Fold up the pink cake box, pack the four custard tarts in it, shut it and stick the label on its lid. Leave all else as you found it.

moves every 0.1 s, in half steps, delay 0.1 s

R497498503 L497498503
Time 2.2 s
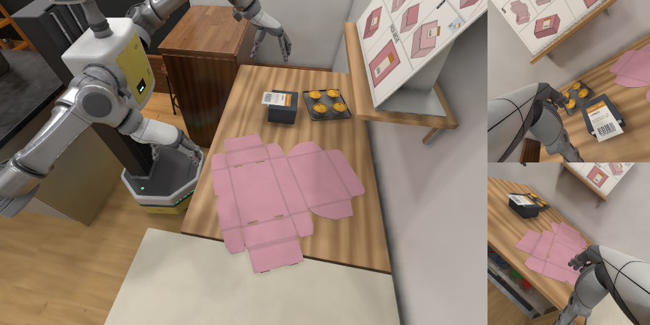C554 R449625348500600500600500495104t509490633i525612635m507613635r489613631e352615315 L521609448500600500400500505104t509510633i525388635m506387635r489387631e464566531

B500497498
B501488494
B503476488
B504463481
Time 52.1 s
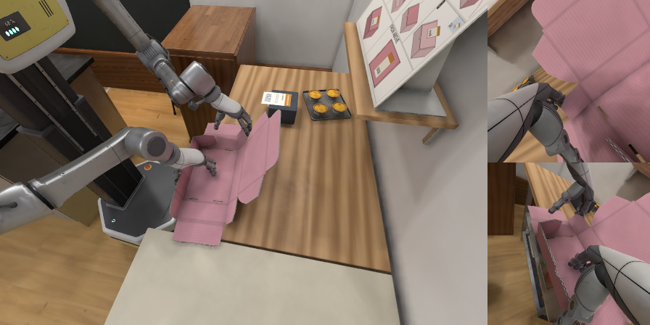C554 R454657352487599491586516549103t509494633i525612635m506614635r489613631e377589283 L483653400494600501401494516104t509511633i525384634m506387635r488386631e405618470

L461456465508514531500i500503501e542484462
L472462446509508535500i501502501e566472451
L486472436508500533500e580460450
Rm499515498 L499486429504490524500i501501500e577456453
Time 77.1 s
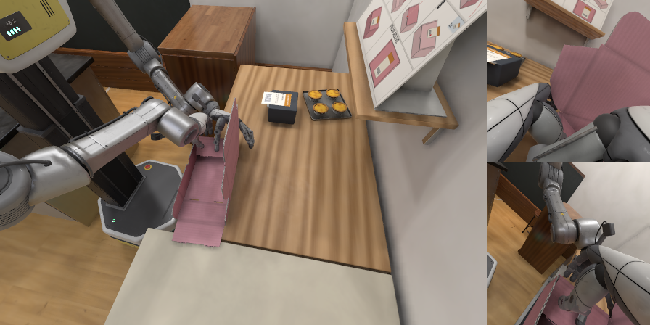C554 R460649383508599512507487599037t514524634i525578636m506577635r489579631e404572291 L488649376510549413401502489104t509507633i525386634m506387635r488386631e393621476

R498534500488504500500t500499500
R499528506490502500500
R500522510
R500512508
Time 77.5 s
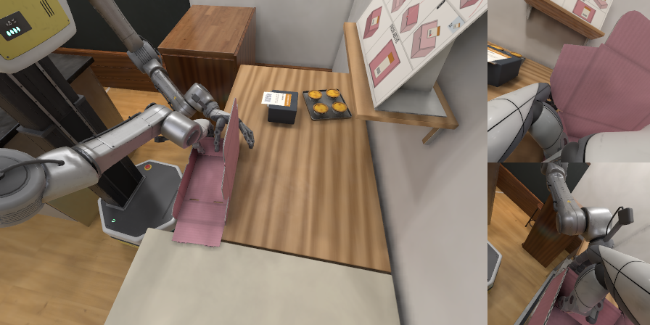C554 R460656384508600505509495599038t514523634i525578636m506577635r489579631e405575294 L488650376510549413401502489104t509507633i525385634m506387635r488386631e392621476

Li501496498
R498500502
Rt500502500
hold
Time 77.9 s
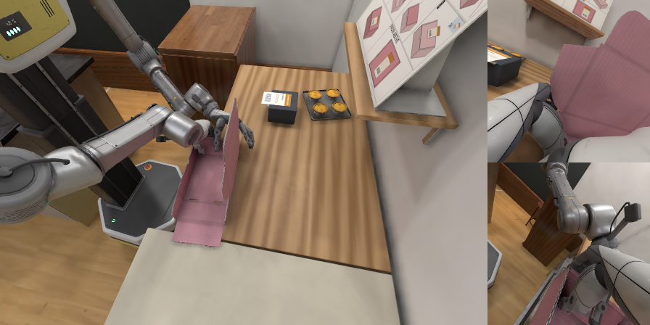C554 R460657384508600504509495599039t514522634i525578636m506577635r489579631e405575295 L488650376511549413401502489104t509507633i525385634m506387635r488386631e392621475

hold
hold
Rt500503500
hold
hold
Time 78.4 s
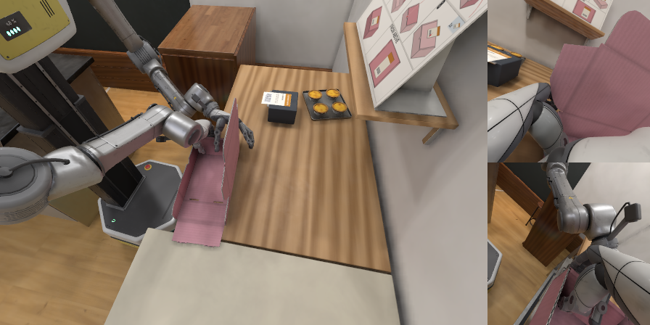C554 R460657385508600504509495599038t514523634i525578636m506577635r489579631e405575295 L488650376510549413401502489104t509507633i525385634m506387635r488386631e392621475

R498502502i500497499m500499500r500499500
R499504504t500501500i500494500m500495500r500496500
R499506504 L499504504
R499506504i500496500m500495500r500496500 L499502504
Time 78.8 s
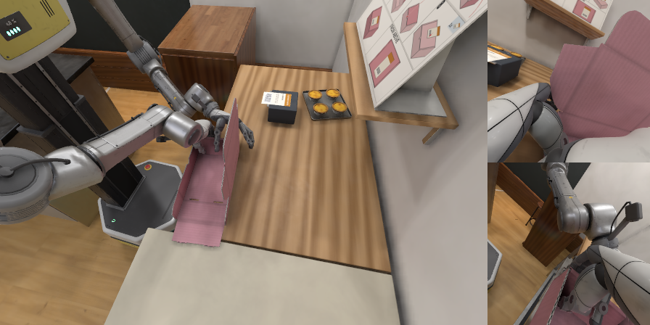C554 R460657385508600504509495599034t514523635i525573636m506573635r489575631e405575295 L488650376510549413401502489104t509507633i525385634m506387635r488386631e392621476

Ri500494500m500495500r500496500 L499500504
R499504504m500495500r500496500 L498496502
R498504502496502501500i500495500m500495500r500496500 L498494502
R498502502492502501500i500494500m500495500r500496500 L498494502i500496498
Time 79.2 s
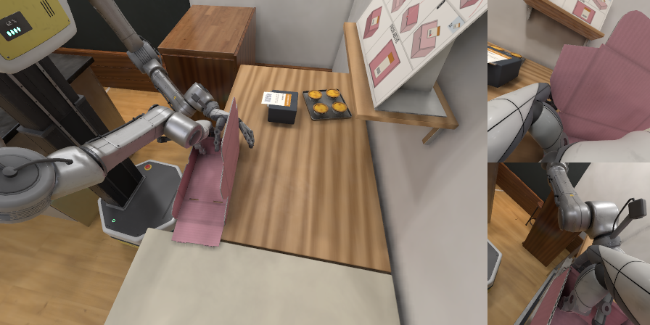C554 R460658385508600504510496599028t514523635i525567636m506567635r489571631e405576296 L488649376511549413401503489104t509507633i525385634m506387635r488386631e392621476

R498500502490500502500i500494500m500495500r500496500
R499500504492500500500i500499500m500495500r500496500 L498498502
R498500502492500500500t501511498i499495498m500499499r500494500
R498500500492502500500t503525494i498488495m500497497r500492500
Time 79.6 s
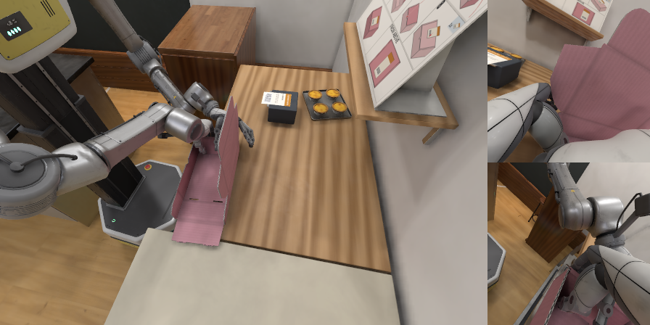C554 R460658386507600497510502599025t514523635i525564636m506564636r489565631e406576298 L488649376511548413401503489104t509507633i525386634m506387635r488386631e392621476

R498500502490500502500t504536488i497481492m500493496
R498498502490500502500t504537487i497480491m500490496r500495498
Rt504535487i497479491r500493497
Rt503535487i498478491m500490496
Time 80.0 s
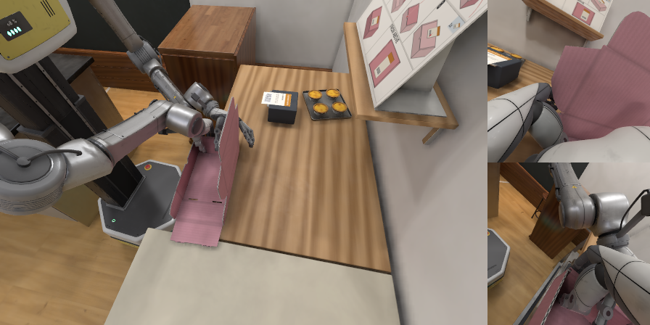C554 R460659386506599492510508599018t515529634i523563635m506562634r489562631e408575299 L488649376511548413401503489104t509506633i525386634m506387635r488386631e392621476

Rt503534487r500495498
Rt502532488i497480492r500495498 Li501496498
Rt502530488i493484493
Rt502529489
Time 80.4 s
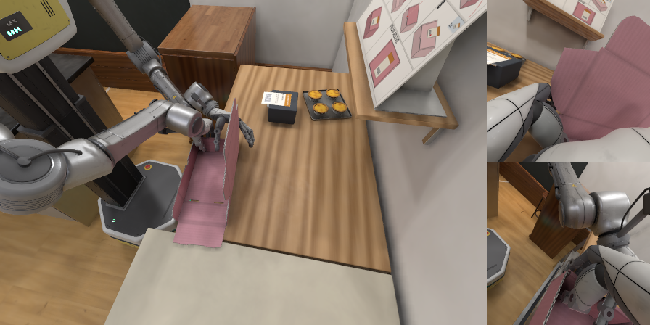C554 R460659386506599492511508599009t516533633i528558634m507559633r489559630e408576299 L488648376511548413401503489104t509506633i525386634m506387635r488386631e392621476

Rt502531488i494480492m499491497
Rt502530488i495479491m499490497r500496498
Rt501529488i496478490m499489496
Rt501528489i497478490m499490496r500496499
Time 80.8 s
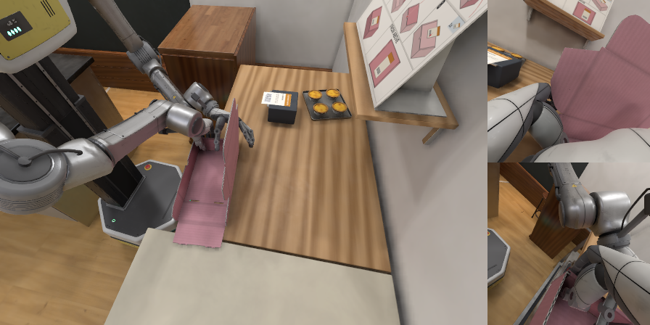C554 R460659386506599492510508599004t516537633i525557635m506557634r489558630e408576299 L488648376511548413401503488104t509506633i525386634m506387635r488386631e392621475

Rt501528489i495479491 Li500495497
Rt501529488
Rt500529487r500496498
R498498498498500498500t500530487i495481490
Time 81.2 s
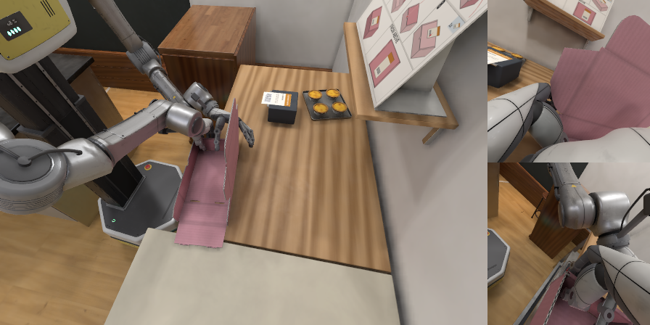C554 R460659386506599492510507599003t516536633i526556636m506556634r489557630e408576299 L488648376512548413401503488104t509506633i525385634m506387635r488386631e391621475

R498498498492500500500t500530487 L498500502502502498500
R498498500488500500500t500530487
R500498500488500502500t500530487i497480490r500497499
R498498500488500502500t499530487 Li501496498
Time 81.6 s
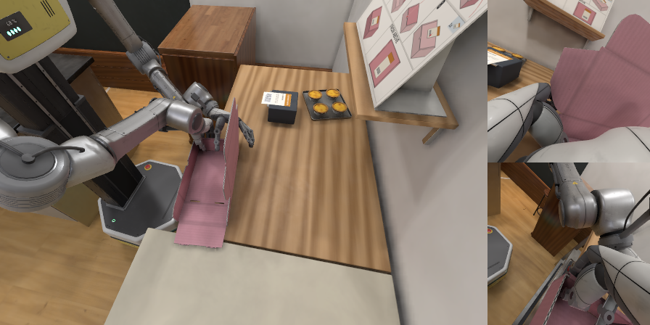C554 R460659386506599487510512599004t516536633i523556635m505556634r489556630e409575300 L488648376512549413401502488104t509506633i525385634m506387635r488386631e391621475

Rt499530487
Rt499530487r500497499
Rt498530487
Rt498530487
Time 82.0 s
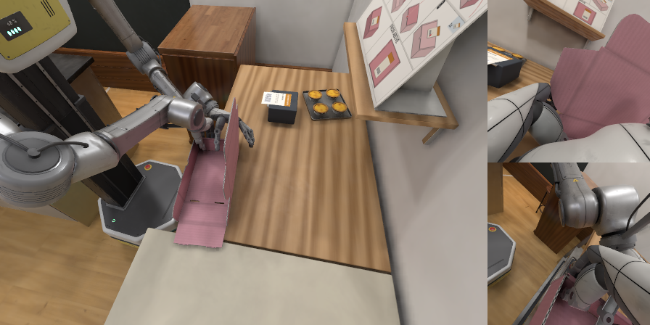C554 R460659386505598483510516598004t516536633i524556635m505556634r488556630e411575302 L488648376512549413401502488104t509506633i525385634m506387635r488386631e391621475

Rt498530487
Rt497530487
Rt497530487
Rt497530487
Rt497530487
Rt496530487i497481491
Rt496530487
Rt496530487
Rt495530487 Li500496498
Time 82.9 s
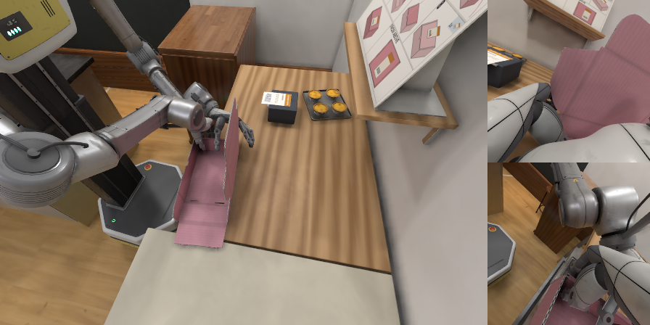C554 R460659386505598483510516598004t516536633i525556635m505556634r488556630e411575302 L488648376512548413401502488104t509506633i525385634m506387635r488386631e391621475

Rt495530487
Rt494527489i496484493m500493497
R498498498t492522491i497487494m501494497 L496504503
Rt492518493i499488495m501495498r500498499 L496508503
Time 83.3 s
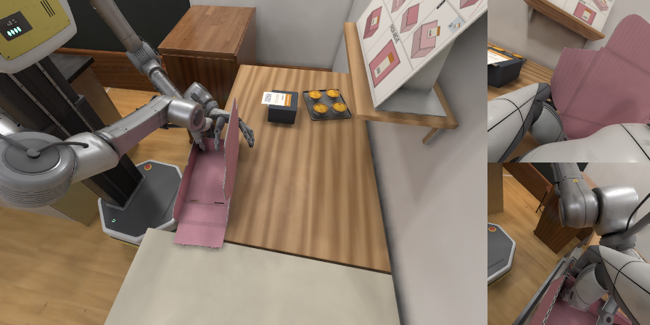C554 R460659386505598483510516598004t516536633i521556635m506556634r488556630e411575302 L488648376512548413401502488103t509506633i525386634m506387635r488386631e391621475

Rt492515494m500496498 L498512502
Rt493514495i500491496m499497499r500499500 L499514504
R498500498t494513496i499492497 L497518505
Rt494512496m500498499 L497522505i500495497
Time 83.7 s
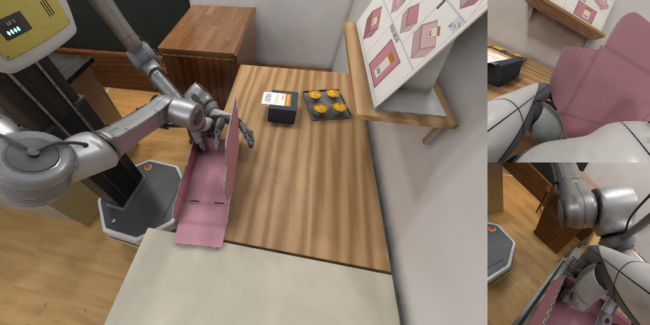C554 R460659386505598483510516598005t516535633i525556635m506556634r488556630e411575302 L488649376511549413401502488103t509506633i525386634m506387635r488386631e391621475

Rt494512496i499493497 L497524505
Rt494512496 L499526506
Rt494511496 L499528506
R498502498t495511497 L500530508
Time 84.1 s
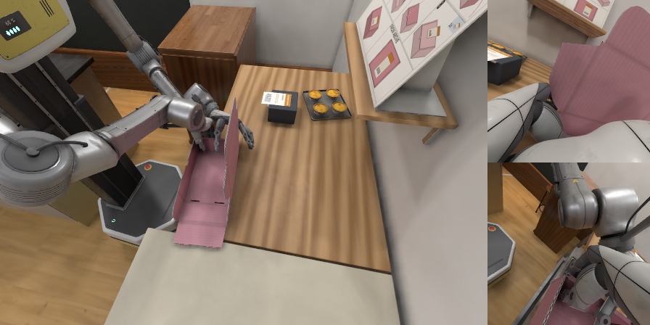C554 R460659386505598483510516598005t516535633i525556635m506557634r488556630e411575303 L488650375510550414401500488103t509506633i525385634m506387635r488386631e393621475

Rt495511497i498493498 L498530509i501496498
Rt495511497i498494498m500498500
Rt495510497
Rt495510496i499493497
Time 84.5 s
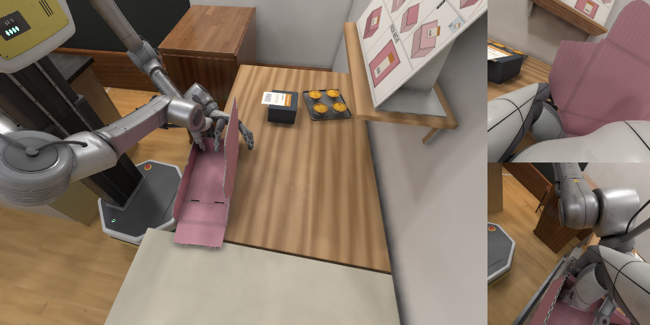C554 R460659386505598483510516598005t516535634i525556636m506557635r488556630e411575303 L487651376510551414401499488103t510505633i525385634m506387635r488386631e393621475

Rt495510496
Rt495510497
Rt495510497
Rt495510497i498494498
Rt495510497
Rt495510497
Rt495510497m500498499
Rt495510497i499493497
Rt495510497
Rt495510497
Rt495510497
Rt495510497
Rt495510497
Rt495510497
Rt495510497
R500500498t494516494i498490496m500496498 L502510510
Rt494518494i498489496r501498499 L505484515
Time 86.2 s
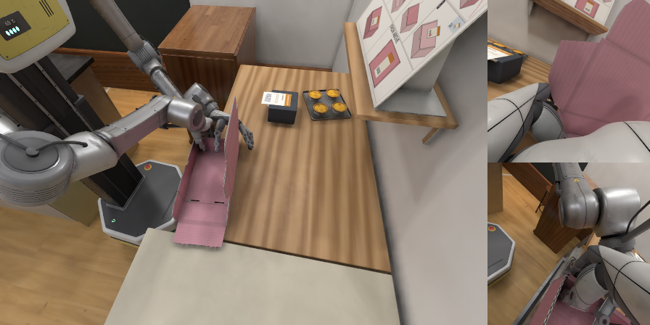C554 R460659386505598483510516598005t516535634i525556635m507557635r488556630e411575303 L487651376510551414401498488102t510505633i525385634m506387635r488386631e394621476

R499498504t494519494i498488496m499494498 L509462529498506488500
R501496516498502500500t494519494 L512446544504512489500
R500496535t494520493i497490496 L511450561513518493500
R505498548500504500500t494521493i497492497m500496498r500499500 L512462573520520498500t500503500e597422624
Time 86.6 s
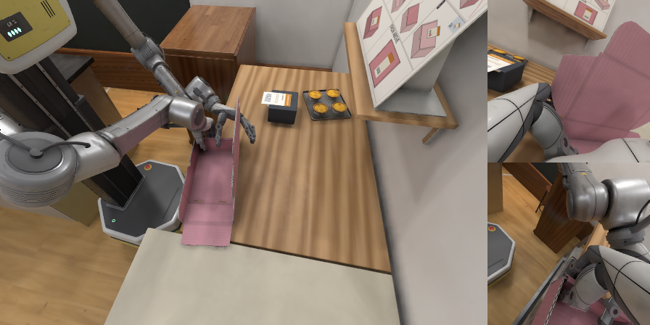C554 R461659388505598483511517598005t516534634i526554635m506555635r489556630e412576305 L490644382508553416400502491103t509506633i525385634m506387635r488386631e401616489

R508500551t494521493 L512472583525522503500t499504500i500499500e605400627
R508500553500504498500t494521493i498491496 L514476587525524505500i500501501e601384615
R508498553500504498500t494521493r500498499 L516476585527524505500i500502501e594374598
R508498553500504500500t493521493 L518478584529524505500e589366583
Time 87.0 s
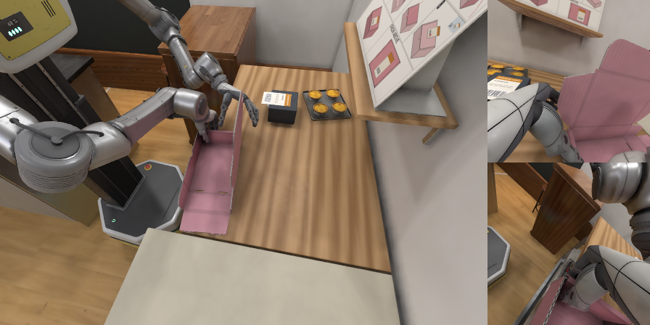C554 R463659399504598483514517598005t516534634i525554635m506556635r489556630e415578314 L492639399495566425400500507104t509510633i525386634m506387635r488386631e420594512

R508498553500504500500t493521492 L518480582529524505500e584360566
R508498555500504498500t493521492r500499500 L520482584529524505500e579356550
R509498557500504498500t493521492 L522484583531524504500e572354535
R509498557500504498500t493521493 L520484584531524504500e565358520
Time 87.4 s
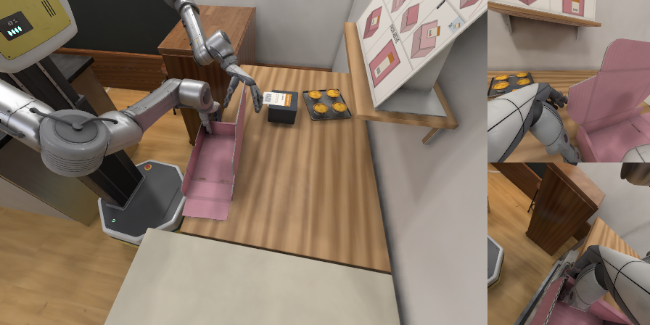C554 R465659410504598482517517597005t516534634i525554635m506556635r489556630e418580324 L496636417482580442403495522104t509510633i525388635m506387635r488386631e434567524

R508498553500504500500t493521493r500498499 L520482582529522505500
R508498551502504500500t493521493 L519484580529522505500
R505498538t493521493 L513486559521516504500
R501498518500502498500t493521492i497492496r500499500 L505490528513508502500
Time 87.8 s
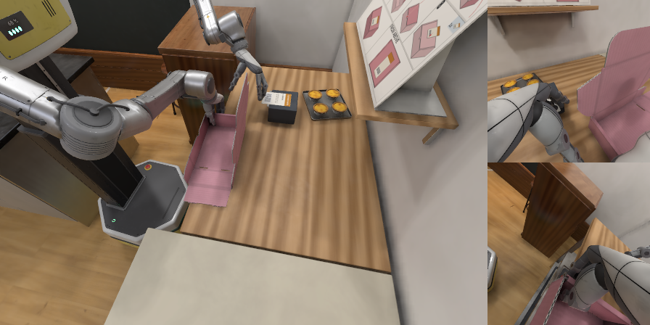C554 R468659422503598483519516597005t516534634i525554635m506555635r489555630e419581334 L500634435472588462407486535104t509510633i525388635m506387635r488386631e442543526

Rt493521492
Rt493521492i498491496 L497498496
Rt493520493r500498499
Rt493520493
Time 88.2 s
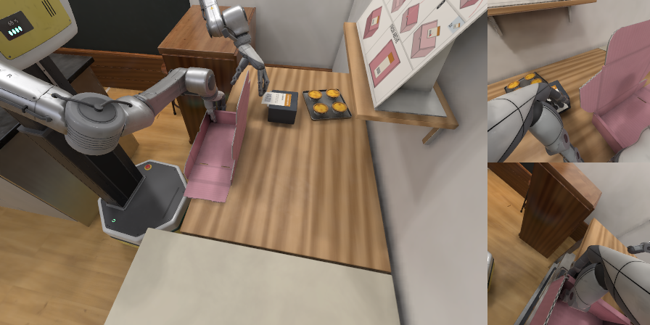C554 R468659423503598482520517597005t516534634i524555635m506556635r489556631e419581335 L500633437471589465408485536104t509510633i525388635m506387635r488386631e443542525

R498498498t493520493
R497498496t493520493i497491497 L493498497
Rt493520493 L491498496
R495498497t493520493
Rt493520493i498491496
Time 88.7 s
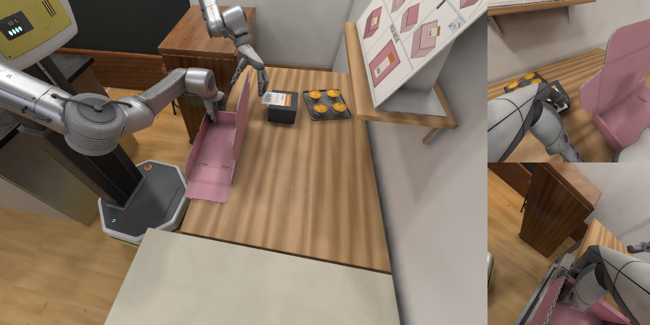C554 R468659423504598482520517597005t516534634i525555635m506556635r489556630e419581334 L500633436471589466408485536104t509510633i525388635m506387635r488386631e443542526

Rt493521493
Rt493521493
Rt493521493 Le496514501
Rt493521493 Le487534505
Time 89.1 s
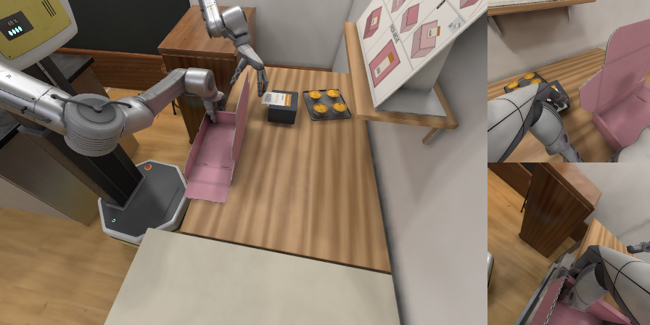C554 R468659422503598482520517597005t516534634i525555635m506556635r489556630e419581334 L500633436471589465408485536104t509510633i525388635m506387635r488386631e442543526

Rt493521493 Le477552508
Rt493521493 Le473562507
R498498498t493521493 Le470568504
Rt493521493 Le469570500
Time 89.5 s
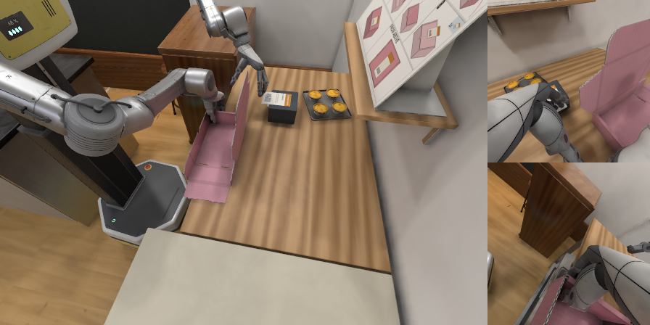C554 R468659422504598482520517597005t516534634i525555635m506556635r489556630e419581334 L500633436471589465408484537104t509510633i525388635m506387635r488386631e437555528

Rt493521493 Le468574494
Rt493521493 Le465580488
Rt493521493 Le464584482
Rt493521492 Le465588474
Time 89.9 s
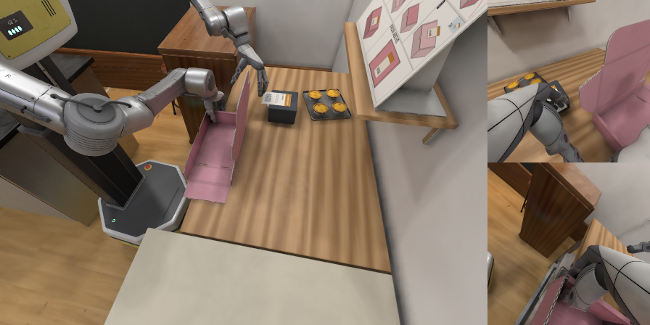C554 R468659422504598482520517597005t516534634i525555635m506556635r489556630e419581334 L500633436471589465408484536104t509510633i525388635m506387635r488386631e429570526

Rt493521492 Le463588464
Rt493521492 Le463588454
Rt493520493 Le469578453
Rt493520493
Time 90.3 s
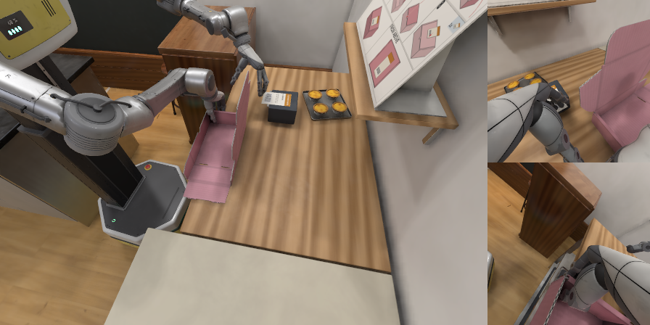C554 R468659422504598482520517597005t516534634i525555635m506556635r489556630e419581334 L499633436471589465408484536104t509510633i525388635m506387635r488386631e421588519

Rt493521493
Rt493521493
Rt493521493 L498498498500500500500
Rt493521493
Rt496510497i499495498m500498499r500499500 L498498500499508496500
